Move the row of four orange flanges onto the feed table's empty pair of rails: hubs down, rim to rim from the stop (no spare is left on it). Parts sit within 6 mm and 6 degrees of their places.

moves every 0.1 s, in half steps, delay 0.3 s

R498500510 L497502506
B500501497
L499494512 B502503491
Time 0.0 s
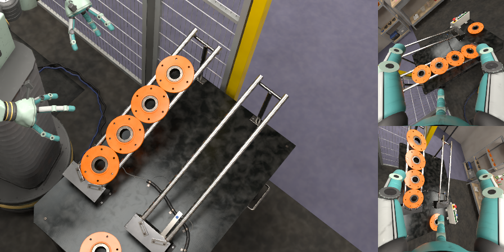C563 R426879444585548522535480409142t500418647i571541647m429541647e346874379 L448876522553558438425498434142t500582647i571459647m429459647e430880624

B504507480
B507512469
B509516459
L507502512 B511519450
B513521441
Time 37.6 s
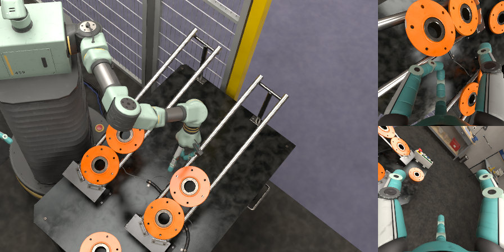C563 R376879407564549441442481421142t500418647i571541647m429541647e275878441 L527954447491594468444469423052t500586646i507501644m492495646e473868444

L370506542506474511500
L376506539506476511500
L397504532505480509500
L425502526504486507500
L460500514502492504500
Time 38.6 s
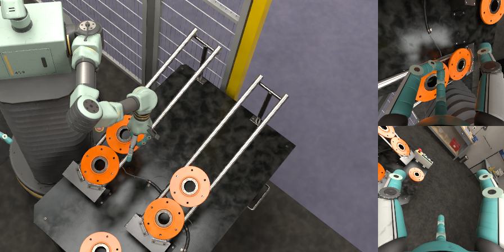C563 R376879406564549441442481421142t500418647i571541647m429541647e275878441 L488956458491595470470469410052t500586646i507501644m492495646e448862439

hold
hold
L503498501
hold
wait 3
B494503495
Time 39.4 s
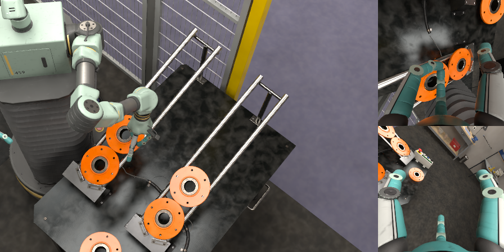C563 R376879407564549441442481421142t500418647i571541647m429541647e275878441 L488957458490595470470469410052t500586646i507501644m492495646e448862439

B485507487
B473513477
B462519469
B452524462
B445528455
B441531451
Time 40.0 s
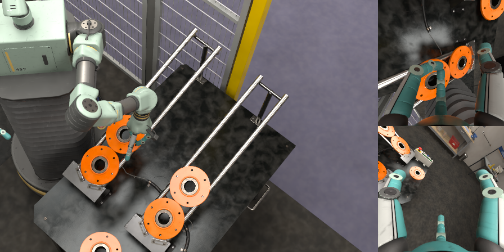C563 R372879416561549438437481424142t500418647i571541647m429541647e273877457 L486957462489595471465469412052t500586646i507501644m492495646e447862446

B438533448
B438532448
B440531450
B445529454
B450525459
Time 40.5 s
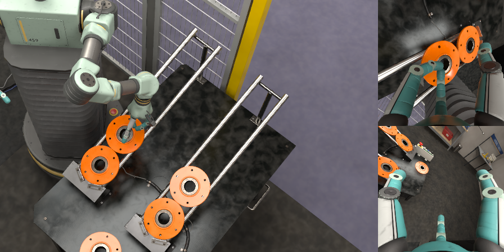C563 R365878453549549428426481436142t500418647i571541647m429541647e274878508 L486956478484595473450469419052t500586646i507501644m492495646e443862468

B458519466
B468514475
B480508484
B491503493
hold
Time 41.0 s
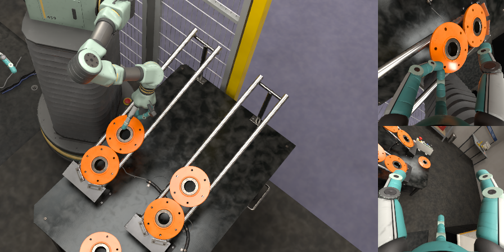C563 R365878481539549422418480447142t500418647i571541647m429541647e280878549 L487956490480595475440468426052t500586646i507501644m492495646e442862486

hold
hold
hold
hold
hold
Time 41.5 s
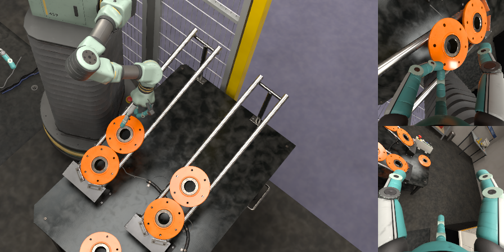C563 R363879482538549422417481448142t500418647i571541647m429541647e281878553 L486957490480595476439469427052t500586646i507501644m492495646e442862488

hold
hold
hold
hold
hold
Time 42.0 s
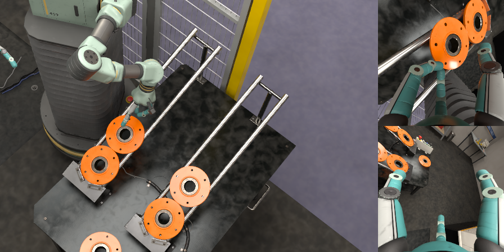C563 R364878483538549422417480448142t500418647i571541647m429541647e281878553 L487957491480595476439469427052t500586646i507501644m492495646e442862488

Li502494503
hold
hold
hold
hold
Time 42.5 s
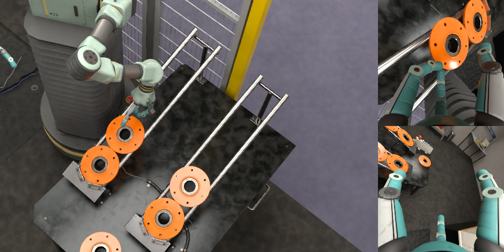C563 R364878483538549422417480448142t500418647i571541647m429541647e281878553 L487957491480595476439469427054t500586646i508496646m492495646e442862488

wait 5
L497498504
L496498505
hold
hold
hold
L503516510498500501500
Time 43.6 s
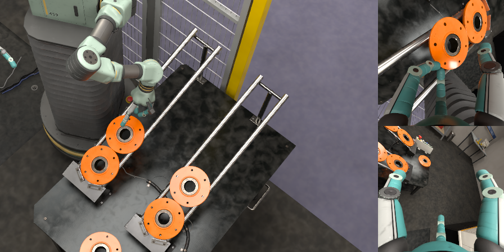C563 R364878483538549422417480448142t500418647i571541647m429541647e281878553 L486957491480595476439469427055t500586646i508495646m492495646e442862488

L508538514495500503500
L512560523494500506500
L514570522492500506500
L510574519492500506500
L504572512492500506500
L494564501494500506500
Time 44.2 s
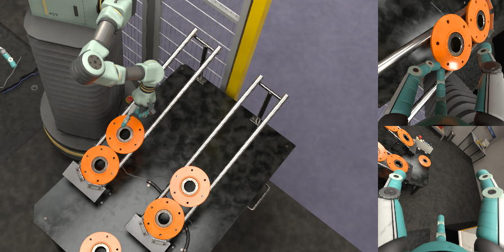C563 R364878483538549422417480448142t500418647i571541647m429541647e281878553 L488964493478594474440466428055t500586646i508495646m492495646e450870484

L485556490494500506500
L478542480493498504500
L473530476495498503500
L473518474495500503500e472514503
L475512475e466518504
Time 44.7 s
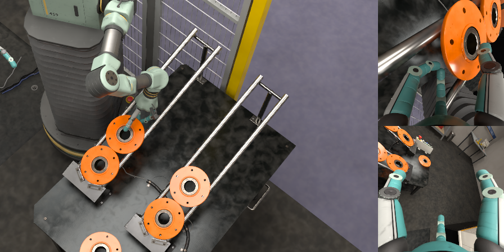C563 R364878483538549422417480448142t500418647i571541647m429541647e281878553 L488979493474591469442459430055t500586646i508495646m492495646e457882482

L483508484496500502500e473516505
Le486512503
hold
hold
L499496503500500500500
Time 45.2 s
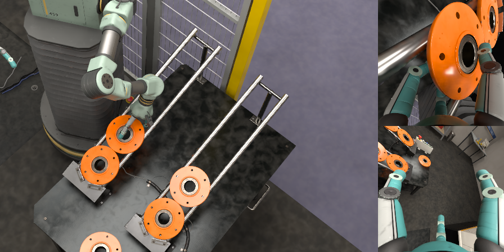C563 R364878483538549422417480448142t500418647i571541647m429541647e281878553 L483983487472590466443456431055t500586646i508495646m492495646e452885483

hold
L499498503
Lt500496499
Lt500491502
Lt500470507
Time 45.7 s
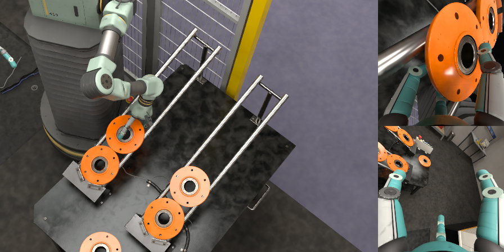C563 R364878483538549422417480448142t500418647i571541647m429541647e281878553 L483983487472590466443456431055t500586646i508495646m492495646e452884483

Lt500469506
Lt500466502
Lt500466497
Lt500467493
Lt500468490
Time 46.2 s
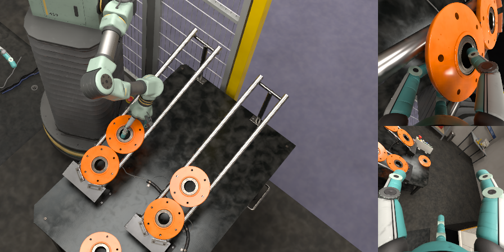C563 R364878483538549422417480448142t500418647i571541647m429541647e281878553 L483983487472590466443456431033t500555652i508495646m492495646e452885482

Lt500469488i500501500
Lt500471486i500503500m500502500
Lt500473483i500504499m500504500
Lt500475481i499506498m501507499
Lt500477480i498507498m502509499
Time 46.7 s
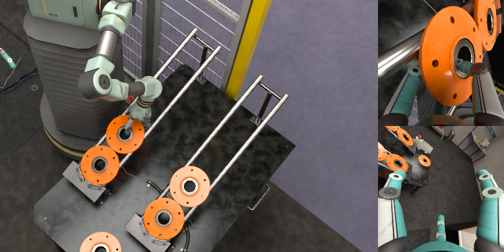C563 R363879482538549422417481448142t500418647i571541647m429541647e281878553 L482983486472590467442456431012t500520645i509493647m491493647e451884483

Lt500478479i498508497m504511497
L502490508
L500476504t500483489i499502500m503503498
L497458499i499503500m505504496
L493438495m505506495
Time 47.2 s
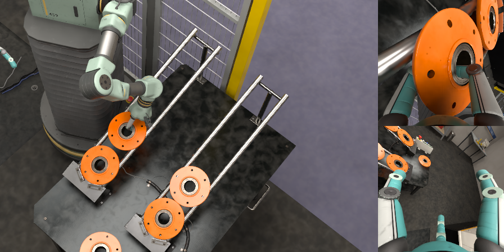C563 R364878483538549422417480448142t500418647i571541647m429541647e281878553 L482984487472590466442456431004t500507636i509494647m489493648e452885483

L487422489i497510498m506511494
L483408484t500487490i495515496m505516494
L483388482t500488491i493519493m506518494
L485396485
L487412489
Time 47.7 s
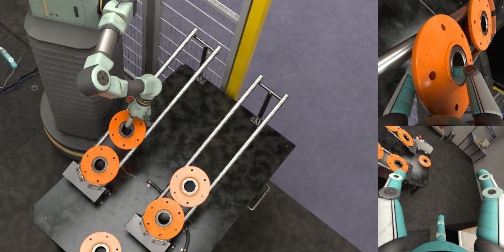C563 R364878483538549422417480448142t500418647i571541647m429541647e281878553 L481976485472590467443457430002t500500633i510490648m493490645e447875484

L492446498
Le494484506
hold
hold
hold
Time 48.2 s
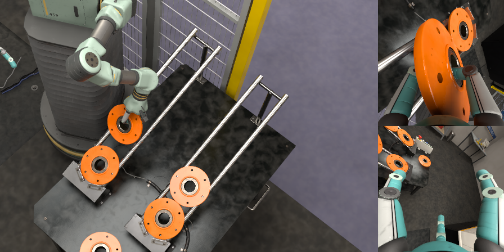C563 R364878483538549422417480448142t500418647i571541647m429541647e281878553 L478961481473590467443457430000t500499633i508494647m494492645e442862488

L521480498
L546476489
L585468477
L607466471
L623464467
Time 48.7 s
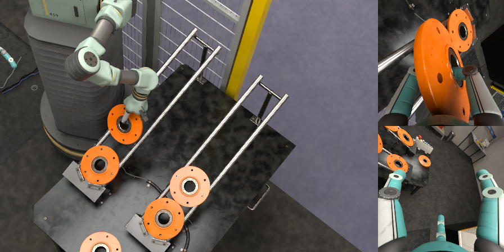C563 R364878483538549422417480448142t500418647i571541647m429541647e281878553 L479960481472590467442457431000t500499633i508494647m494492646e444862487

L624464466496500502500e605510485
L624462466e604512490
L623462467e604514495
L622460465e610506503
L623460467e613506508
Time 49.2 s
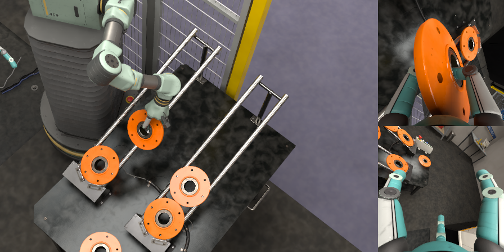C563 R365878483538549422417480448142t500418647i571541647m429541647e281878553 L504956473472590467443456431000t500499633i508494647m494492646e465863484

L624460466e614504514
L623460467e615506520
L622460465e615514525
L620460466e616520531
L620468470e624532538
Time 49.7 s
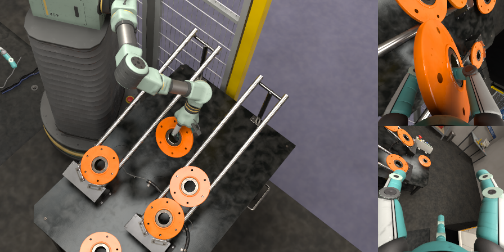C563 R364878483538549422417480448142t500418647i571541647m429541647e281878554 L532951464471590467443456431000t500499633i508494647m494492646e488864485

L616480475e626536549
L600508488
L580534501
L550552514
L528552519
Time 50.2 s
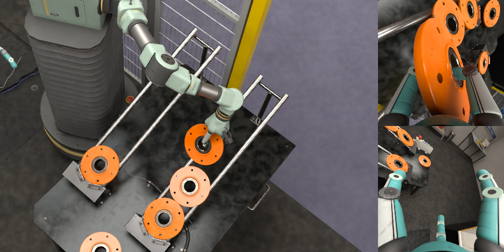C563 R364878483538549422417480448142t500418647i571541647m429541647e281878554 L559949456471590468443457430000t500499633i508494647m494492646e513870494

L510542519
L503530519
L502522517
L504524520t500489491i500500499m498503501
L506524520t500490492i501497500m497500502
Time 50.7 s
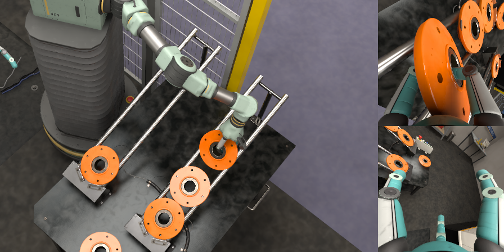C563 R365878483538549422417480448142t500418647i571541647m429541647e280878554 L570962458472590467443456430000t500499633i508494647m494493646e522882498

L505522518t500491493i503493502m495496504
L501514515t500490491i503497501m497499502
L499504512t500490489i502501501m500504500
Lt500489489i501505500m504507497
hold
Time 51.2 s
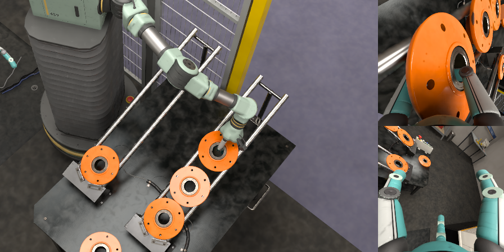C563 R364878483538549422417480448142t500418647i571541647m429541647e281878554 L571970460471589465443455431009t500490629i509491647m488491649e525888500

hold
Lt500509509i496502498m503502498
Lt500520514i494503497m504503497
Lt500516509i492505496m505504496
Lt500519509i491505496m507505496
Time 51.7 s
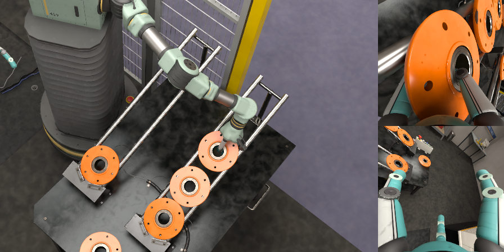C563 R364878483538549422417480448142t500418647i571541647m429541647e281878554 L571971460471589465443454432007t500490630i511494648m490494647e526889501

Lt500524506i491506496m507506496
L495492507t500525505i495507497m505507497
Lt500525503i498507498m504507498
Lt500525502i500505499m503505500
Lt500525500i502502500m502502501
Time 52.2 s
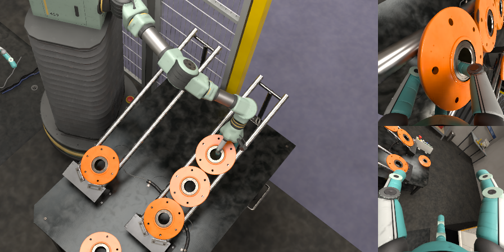C563 R364878483538549422417480448142t500418647i571541647m429541647e281878554 L572970461472590466443456431013t500529647i506496646m493496645e525888500

Lt500520499i504499501m500499501
Lt500513499i505496501m500496500
hold
Lt500507501i498498500m498499499
L495504503502500499500i497500500
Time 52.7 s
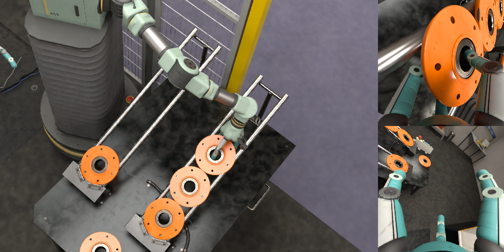C563 R364878483538549422417480448142t500418647i571541647m429541647e281878554 L572970461472590466443456431037t500560649i510496647m493496647e525888500

L503498514t500508500m499501500
L514490526504500498500t500513498
L528478540504500495500t500516496
L534464547506500494500t500512497
L528442544507500492500t500507499
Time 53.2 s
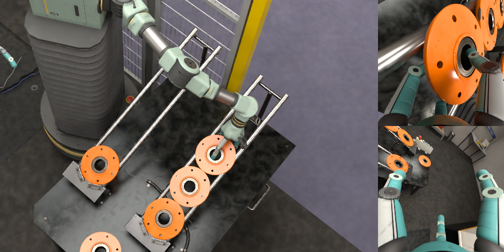C563 R364878483538549422417480448142t500418647i571541647m429541647e281878554 L573970463472590466443456431044t500569649i509495647m491495647e526888501

L514420531508500489500
L492402515504504482500t500504500
L467394502497506477500t500505499
L435402494493508474500
L408424490491508475500
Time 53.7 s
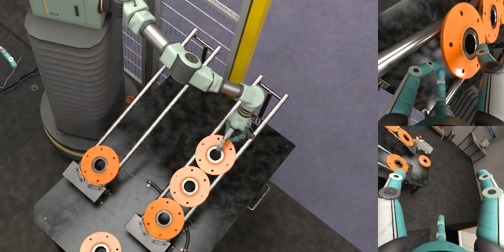C563 R364878483538549422417480448142t500418647i571541647m429541647e281878554 L579957470478593470440463429052t500582647i508495647m491495647e525878500

L388458489494506480500
L376488489495506487500
L373510491498504492500
L373520491498502496500
L374522492499500498500
